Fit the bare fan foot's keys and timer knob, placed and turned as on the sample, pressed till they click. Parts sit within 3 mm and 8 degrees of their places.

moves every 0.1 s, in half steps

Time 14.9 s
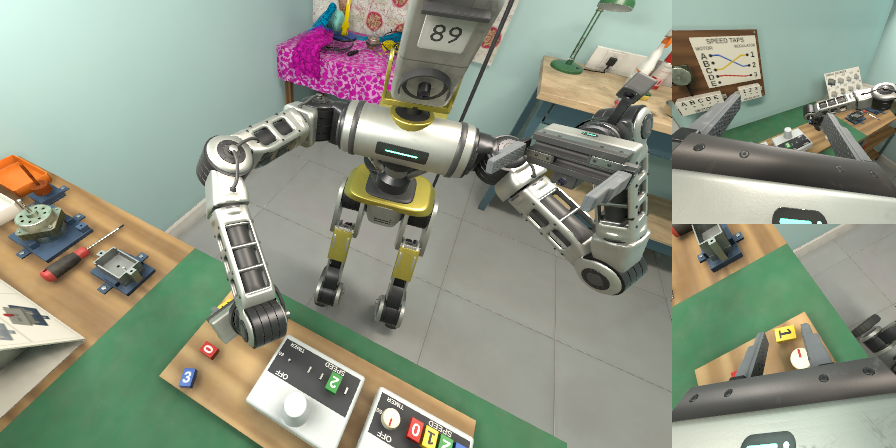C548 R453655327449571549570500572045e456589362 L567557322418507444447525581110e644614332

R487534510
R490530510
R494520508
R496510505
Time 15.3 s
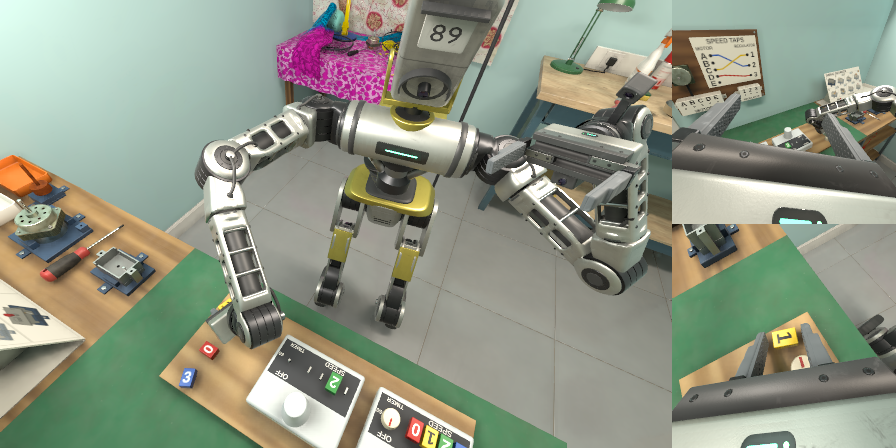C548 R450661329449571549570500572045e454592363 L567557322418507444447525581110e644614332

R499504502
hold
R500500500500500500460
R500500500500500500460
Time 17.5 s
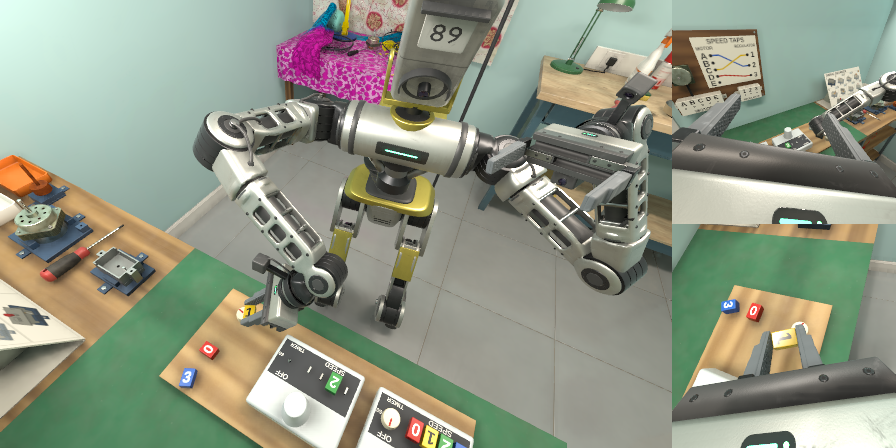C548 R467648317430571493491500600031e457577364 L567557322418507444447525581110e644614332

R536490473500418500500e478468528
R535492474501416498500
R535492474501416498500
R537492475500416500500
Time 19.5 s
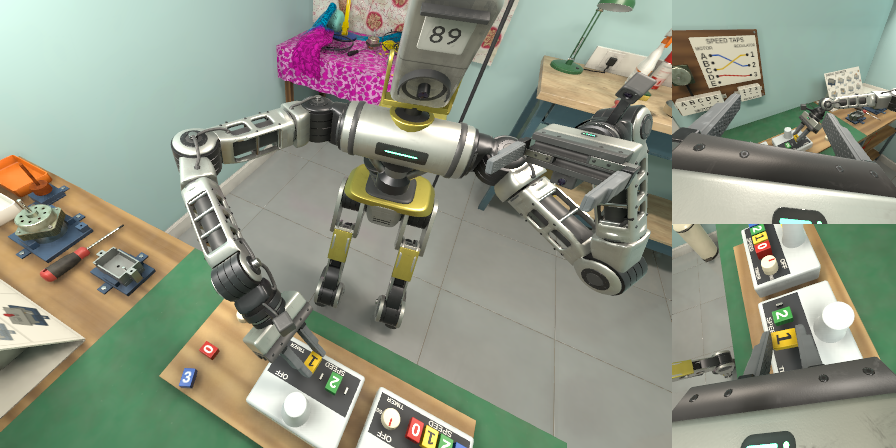C548 R503645292561571464449501414031e439598376 L566557322418507444447525581110e644614332

R525518484499486502500
R511518493
hold
hold
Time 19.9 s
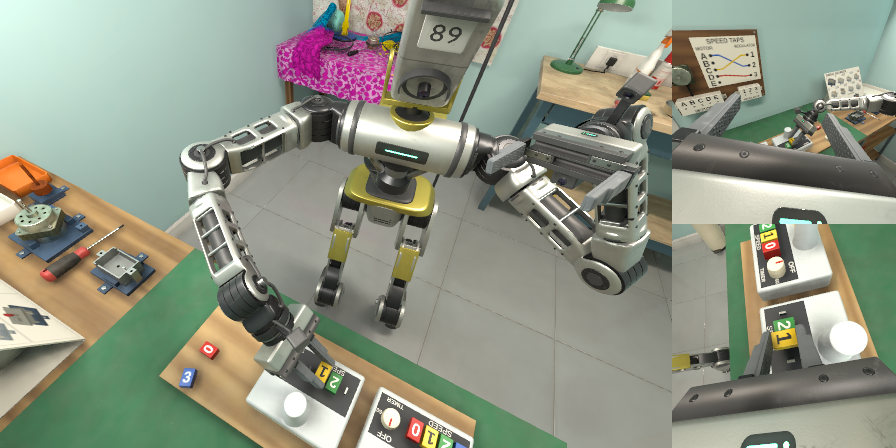C548 R507648290563571468454500411031e443600372 L567557322418507444447525581110e644614332

hold
hold
R500502500
R499508502
R497516500
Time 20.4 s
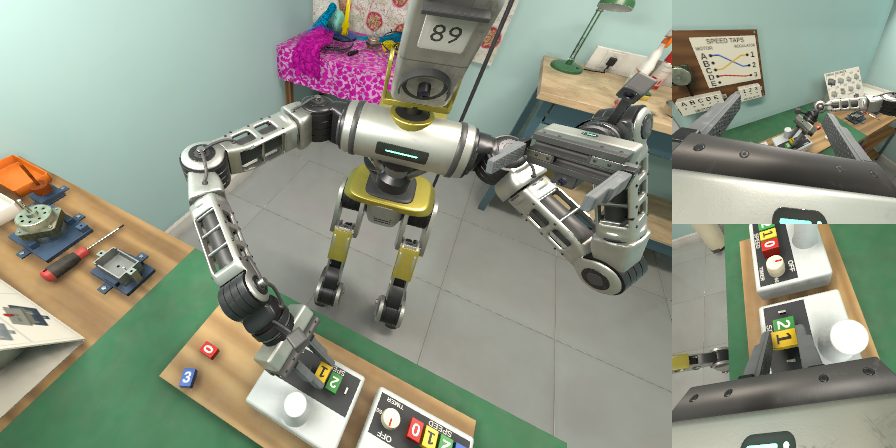C548 R507649290562571468454500411031e443600373 L567557322418507444447525581110e644614332

R497518500
R500516500
R500514500
R500516500
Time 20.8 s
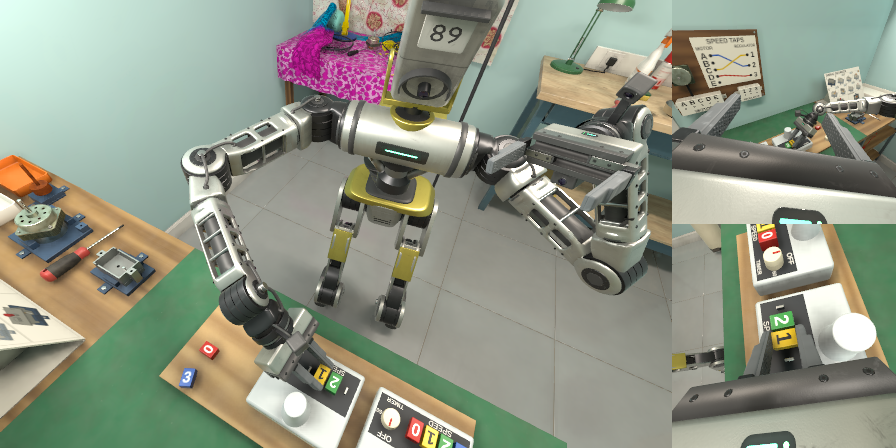C548 R506652290562571468454500411031e443602373 L567557322418507444447525581110e644614332

R500520500
R500522500
R499530502
R499536502
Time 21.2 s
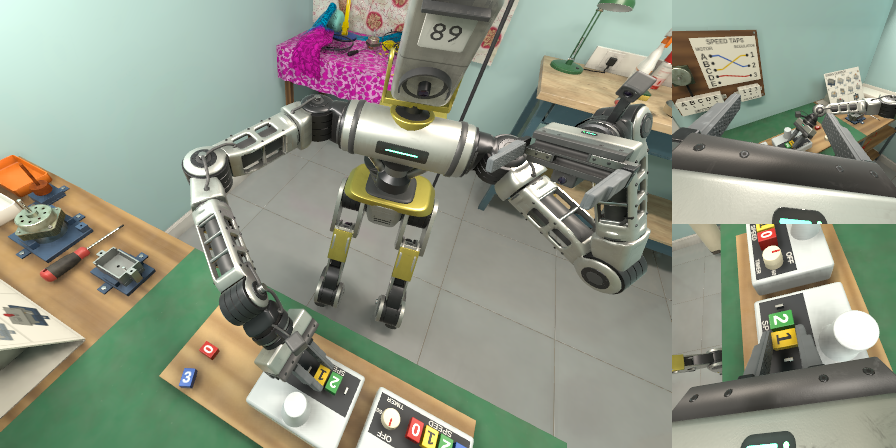C548 R507653290563570467454499411031e443604373 L567557323418507444447526581110e644614332

hold
hold
R500524500
R500512500
R500504500
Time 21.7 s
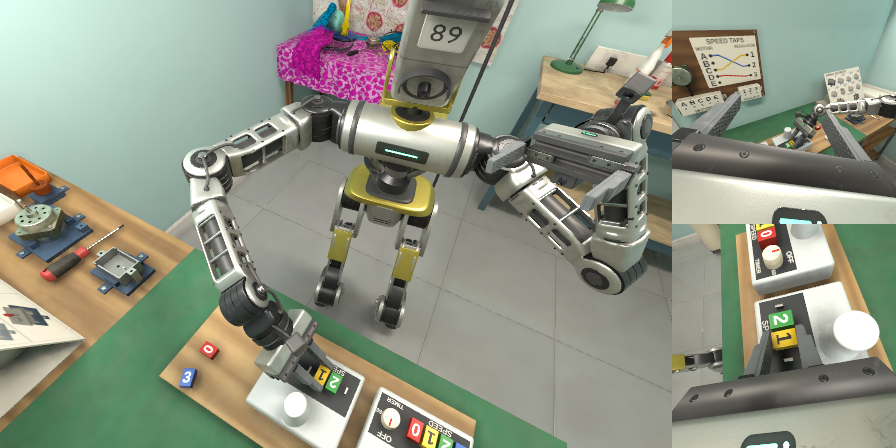C548 R507653290563571467454500411031e443604373 L567557322418507444447525581110e644614332

R500496500
hold
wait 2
R500498500
R500500500500498500510
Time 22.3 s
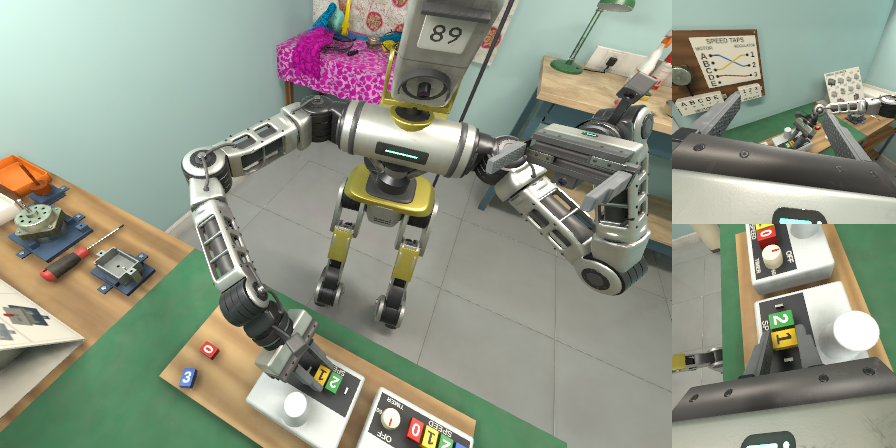C548 R507653290563571468454500411031e443603373 L567557322418507444447525581110e644614332

R500500500500498500509
R499500502
R496488505
R487474510500504500505
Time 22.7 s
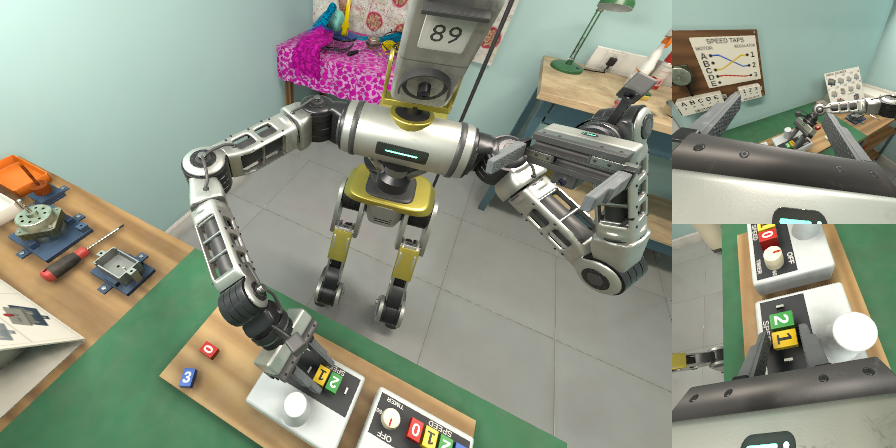C548 R506652290563571468455500411040e442603373 L567557322418507444447525581110e644614332

R466470527500518500500
R448476541502534501500
R450486542502546501500
R460494535500550500500e469438557
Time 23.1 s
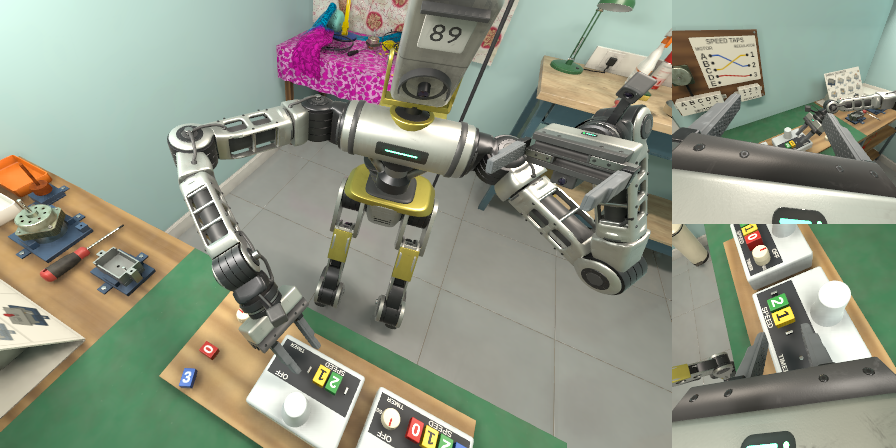C548 R497647297554571455436500423045e433596384 L566557322417507444447525581110e644614332

R464498530500550500500
R465500529501550498500
R469502527501550498500e487490530
R472502524501548498500e485516526
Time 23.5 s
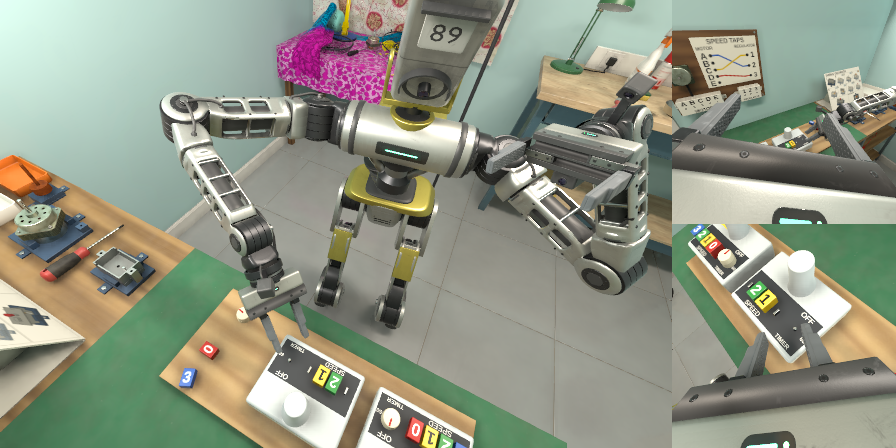C548 R490646304534571438412500452045e430586393 L567557322417507444447525581110e644614332

R465502526502556501500
R458504531502568501500
R454504533498576499500
R452504536498582499500e510510477
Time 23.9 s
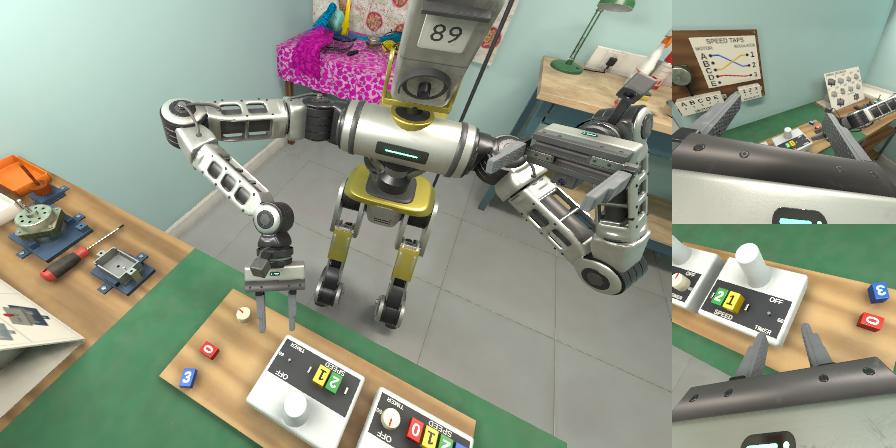C548 R481647310502571430400500498045e428591395 L567557322418507444447525581110e644614332

R449506539500584500500e514502465
R444510543500584500500e518506461
R444516546500578500500e518506463
R448520544502564501500
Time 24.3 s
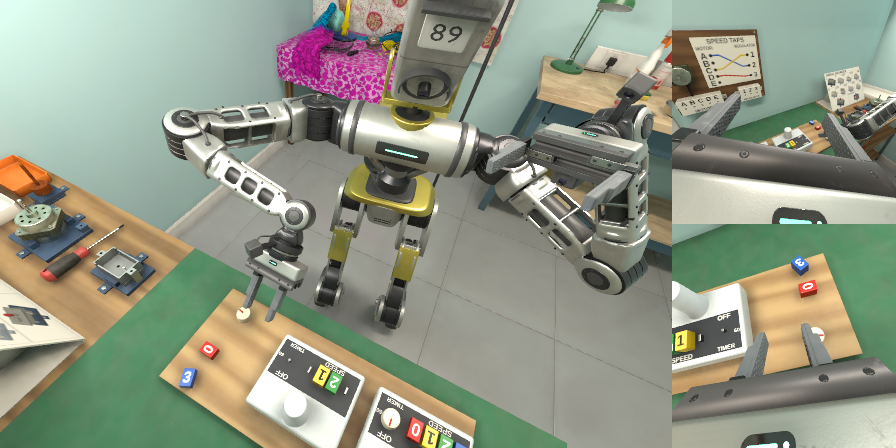C548 R470649319462571441417501555045e431592388 L567557322418507444447525581110e644614332

R457522535502546501500
R472524524502526501500
R486522512
R495512504500502500500
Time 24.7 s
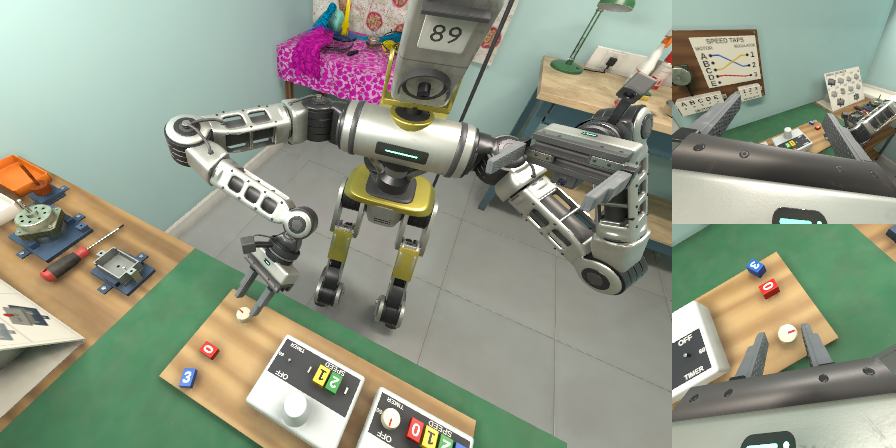C548 R463654325449571451431500572045e432595387 L567557322418507444447525581110e644614332

hold
hold
R495516494
R490530490
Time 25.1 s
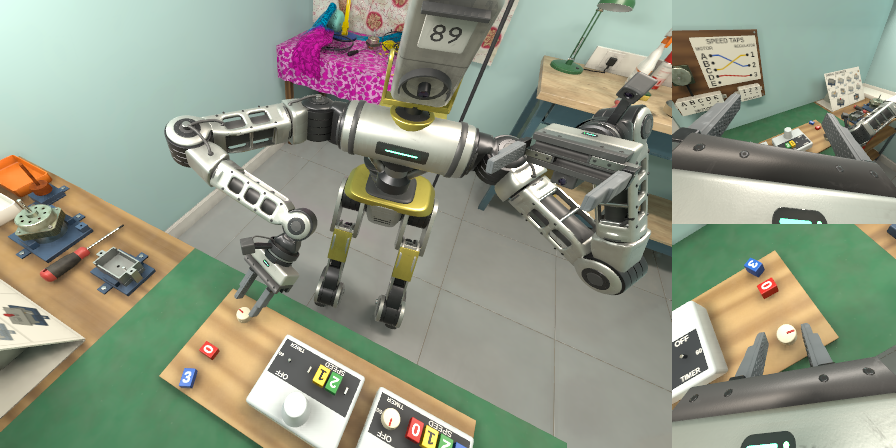C548 R463655324449571451431500573045e432596387 L567557322418507444447525581110e644614332

R487534490
R489530491
R492520494
R498510496
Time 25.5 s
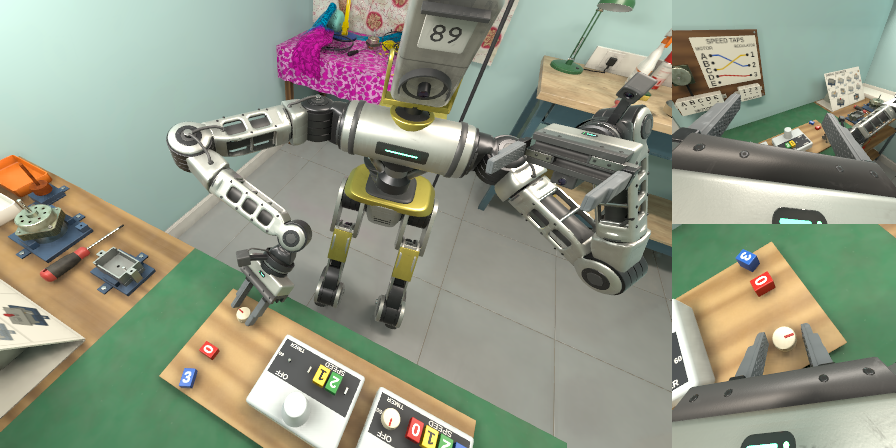C548 R460662323449571451431500573045e432599387 L567557322418507444447525581110e644614332

R500504497
hold
hold
R500498500501500498460
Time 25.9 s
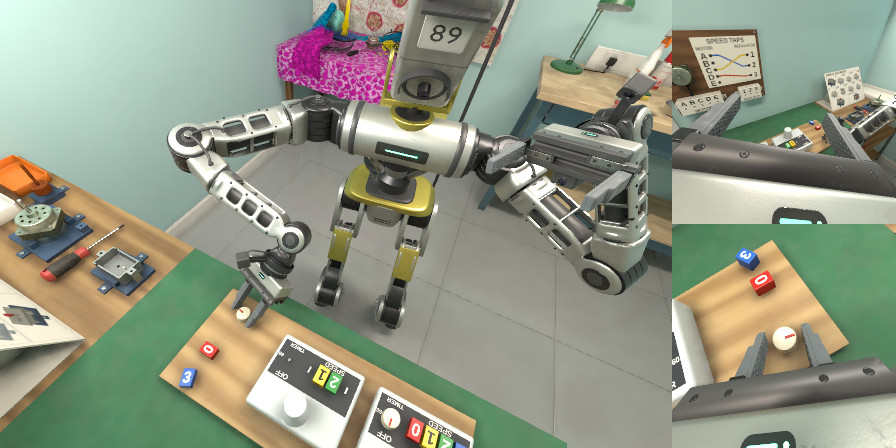C548 R460662322449571451431500572045e432599387 L567557322418507444447525581110e644614332

R500498500501500498460
R500500500500500500466
hold
hold
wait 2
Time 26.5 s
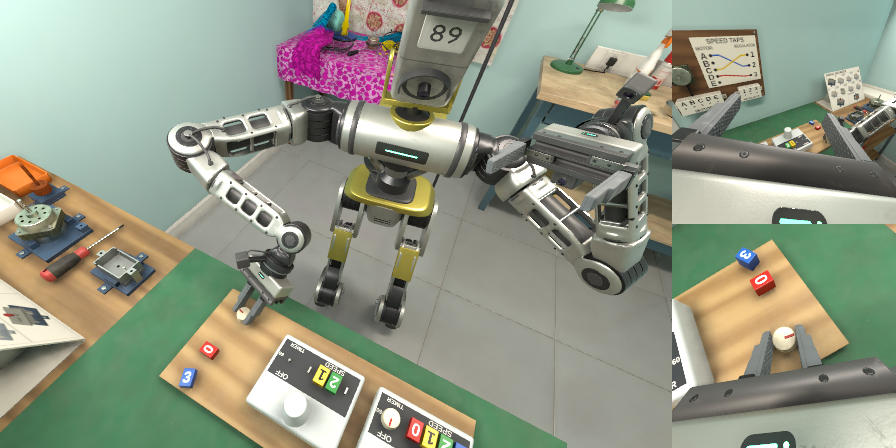C548 R460662322449571452431500572030e432599387 L567557322418507444447525581110e644614332

R501486498
R504470498500496500500
R514456488500484500500
R524450478500468500500e492466517
